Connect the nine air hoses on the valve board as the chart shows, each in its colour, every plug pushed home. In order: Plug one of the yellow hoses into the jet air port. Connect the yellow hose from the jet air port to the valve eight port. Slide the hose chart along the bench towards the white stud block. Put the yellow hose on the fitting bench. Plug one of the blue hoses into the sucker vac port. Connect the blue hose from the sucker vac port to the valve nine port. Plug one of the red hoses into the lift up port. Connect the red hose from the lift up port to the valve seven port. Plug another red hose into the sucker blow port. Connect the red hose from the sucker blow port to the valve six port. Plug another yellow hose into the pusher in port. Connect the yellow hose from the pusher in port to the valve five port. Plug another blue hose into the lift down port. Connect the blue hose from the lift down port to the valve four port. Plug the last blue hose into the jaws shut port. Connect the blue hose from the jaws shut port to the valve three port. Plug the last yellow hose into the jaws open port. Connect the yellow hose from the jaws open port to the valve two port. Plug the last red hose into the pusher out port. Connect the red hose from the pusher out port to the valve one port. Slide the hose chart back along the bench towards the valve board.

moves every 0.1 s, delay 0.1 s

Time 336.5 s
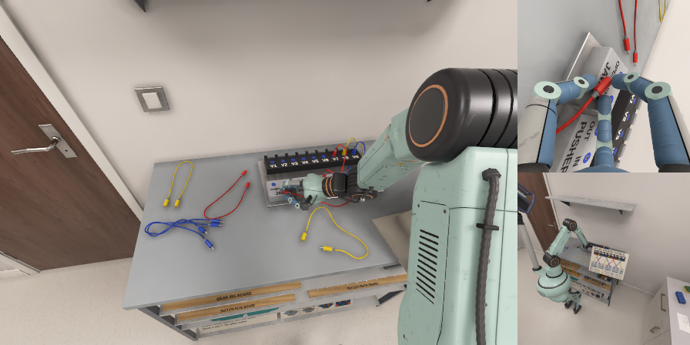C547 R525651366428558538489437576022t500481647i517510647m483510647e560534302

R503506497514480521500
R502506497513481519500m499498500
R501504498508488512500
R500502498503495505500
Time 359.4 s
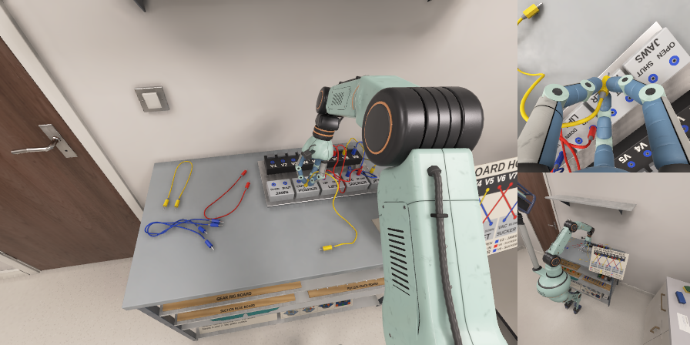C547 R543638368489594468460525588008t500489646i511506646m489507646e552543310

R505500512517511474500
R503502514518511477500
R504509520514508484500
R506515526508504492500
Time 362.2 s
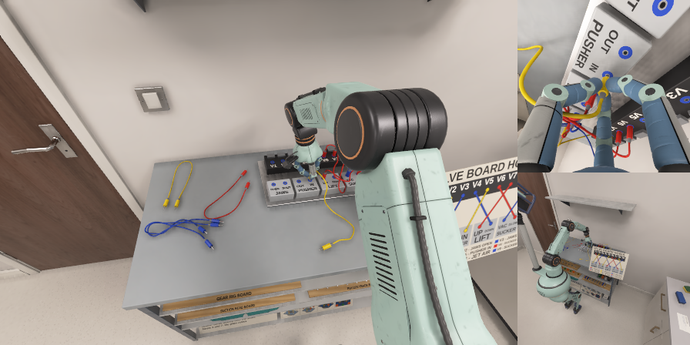C547 R547646382527596493487511599007t500490646i510506645m490507646e542544310

R500507500
R500509500m527483479
R501509500
R501511500
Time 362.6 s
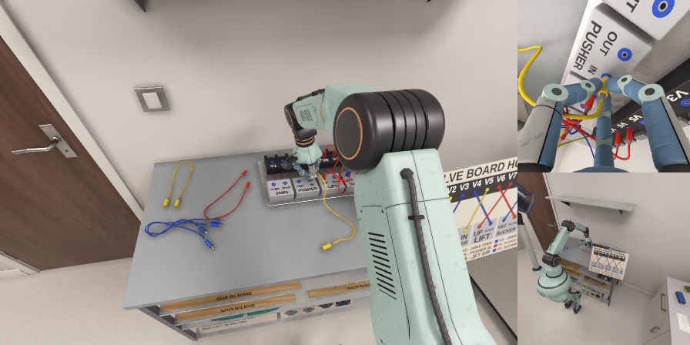C547 R547647382527596493487510599006t500490646i510505645m489506646e542545311

R500513500
R500512500
hold
R500505500
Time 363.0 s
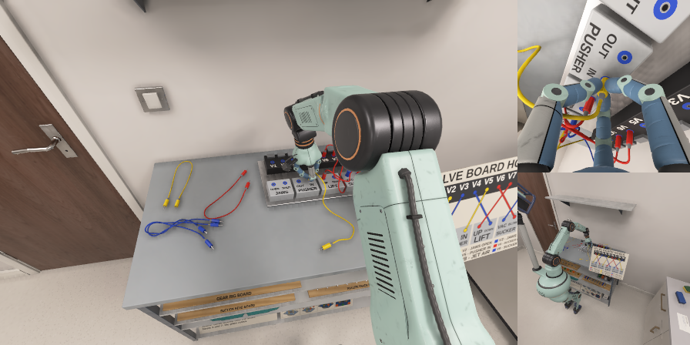C547 R547649382527596493487510599006t500489646i509505645m489506646e542545311

R500502500
R500502500
R500502500i475486481m527484479
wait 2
Rt500512494i486492492m515491491
R500501500t500501500i499500500m501500500
Rt500498500i502501500m498501500
R500500500t500496500i503502500m497502500
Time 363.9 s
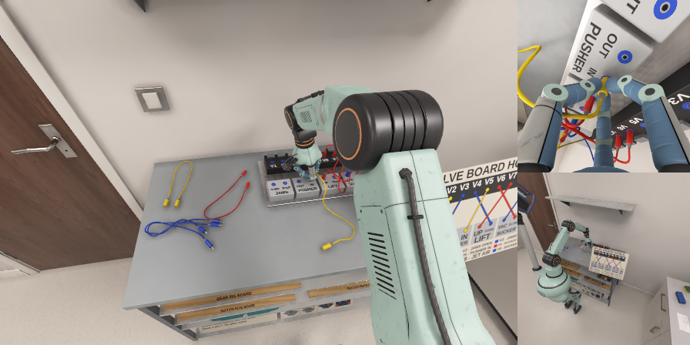C547 R547648382527596493487511599008t500489646i510506645m489507646e542545311

R500496500t500489500i509505500m492505500
R500490500t500477499i520511500m482510499
R500482500t500482500i516509501m485508500
R500475500m490505500
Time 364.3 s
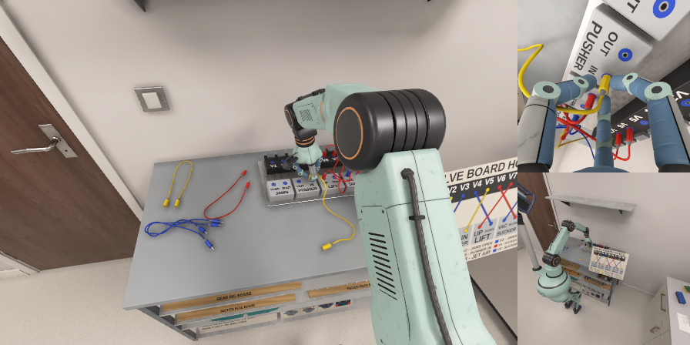C547 R547646381527596493487511599027t500478646i518510645m481511646e542544310

R501467500500500504500t500498501
R501460500501500509500
R502457499504500516500
R502460499506500521500
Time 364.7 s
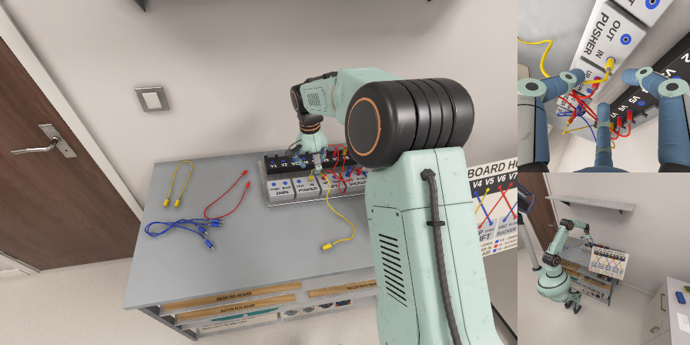C547 R547633382521598494486509599050t500467647i529516646m471516646e544538305

R502475499504500515500
hold
hold
R500500501
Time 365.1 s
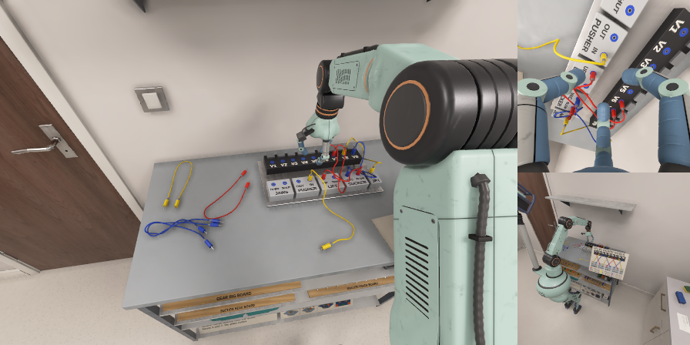C547 R547622382501600500486500599050t500467647i529516646m471516646e549531299

R501501497500499501500t500507499i495498500m505498500
R502507479500498501500t500502499i499499500m502500500
R503513461500496500500t500507498i492495498m508496498
R504515452500495500500t500504500i496498500m504498500
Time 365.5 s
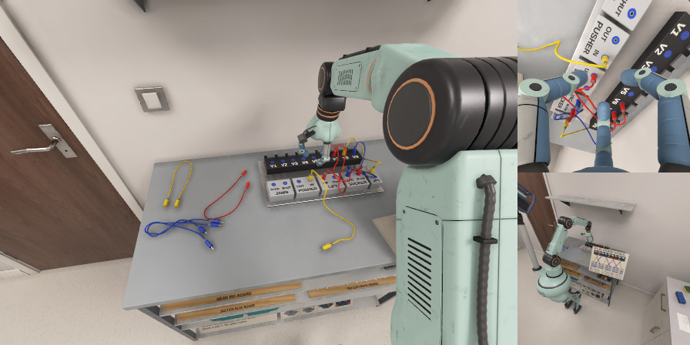C547 R547623378500600500484500599044t500471646i526515646m474515646e550529296

R505515450500494500500t500503501
R505516451500494500500t500502501i498499501m502499501
R505517451499494500500t500504501i497498501m503498501
R504519452499494500500t500502500i499499500m501499500
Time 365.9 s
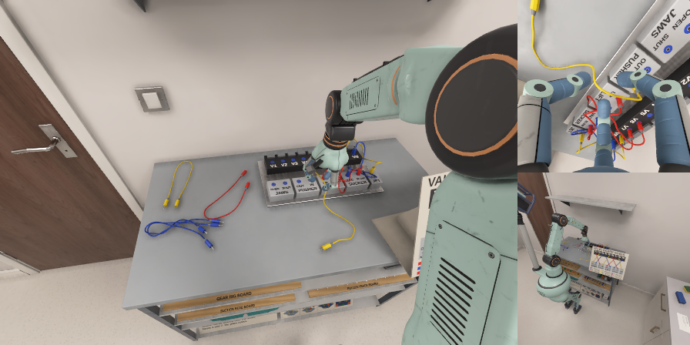C547 R549630357500600501476499597036t500474647i522513646m478513646e550519283

R504522454499494500500t500507498i492495497m508495497
R504526457499494500500t500501500i499500500m501499500
R504531460499494499500t500506498i493496498m507496498
R503536464500494499500t500509496i489494495m511494495
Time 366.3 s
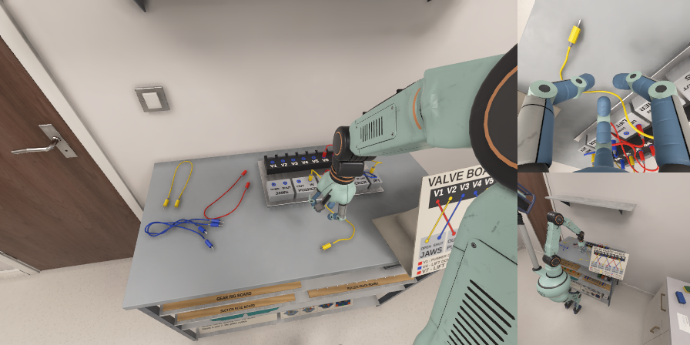C547 R551639337500600500467500594024t500480646i517510645m483510645e551515275

R503537469500495500500t500498501i501501501m498501501
R502524481499497500500t500495502m495503502
hold
hold
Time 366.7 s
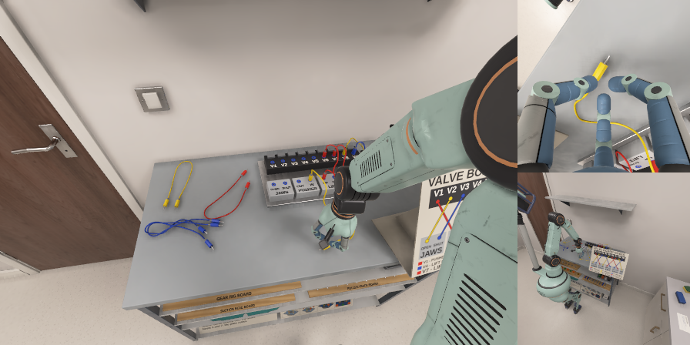C547 R552653324500600500460500592021t500481646i515509645m485509645e551516278

hold
R500505499502501495500t500501500i500499500
R499509499504503491500t500504498i495497498m505497498
R497510498505504489500t500501500i500499500m499500500
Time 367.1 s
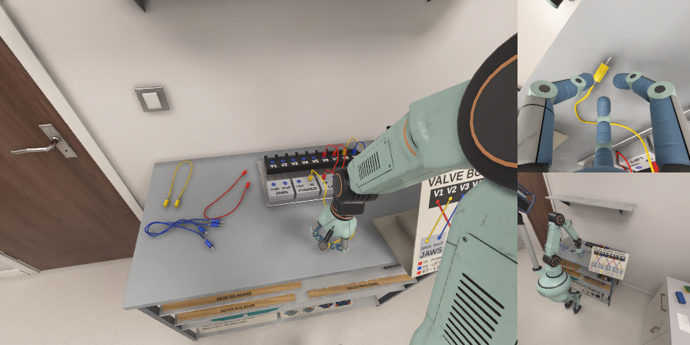C547 R552654324503600501461501592027t500478647i518511646m481511646e550516278

R497510498505504490500t500504498i495497498m505497498
R498512500504502494500t500507497i492495496m508495496
R500514500t500499501i501501501m500500501
R501511500m497502502
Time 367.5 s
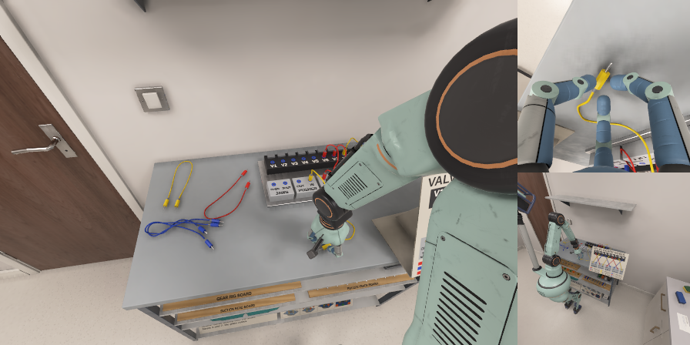C547 R552658323516598507465500594017t500483645i514508645m485508644e547518281

R501506500i506504503
R500502500
Ri504502502
hold
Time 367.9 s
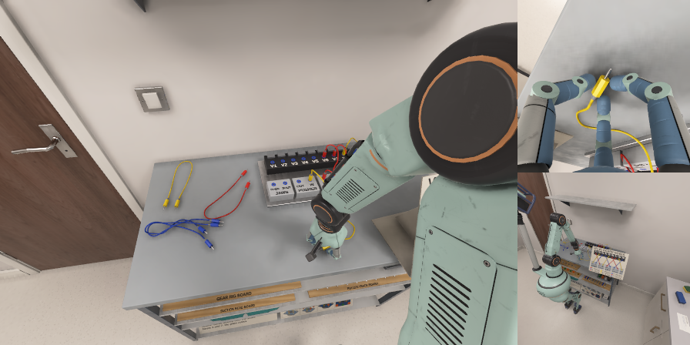C547 R552661323517598507465499594022t500480647i514509645m483510646e546520284

Ri505502502
Rt500505500i500499502m504498500
Ri499499501
Rt500505500
Rt500501500i501500501m500499500
Rt500506497i494496497m508495496
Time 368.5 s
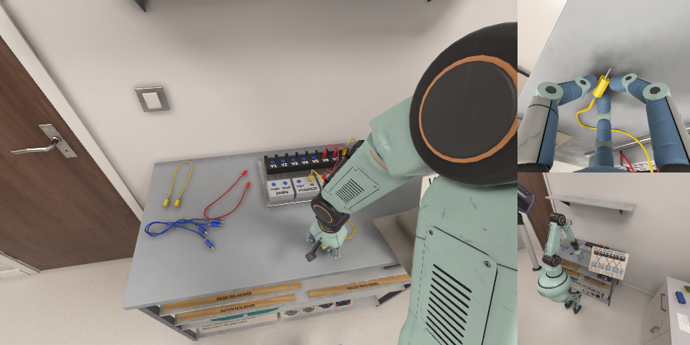C547 R552661323517598507465499594018t500483647i513508646m485509647e546520284

Rt500512494i487492493m515490491
Rt500517491i482489489m520488487
Ri486490491
Rt500517491i491491493m516487489
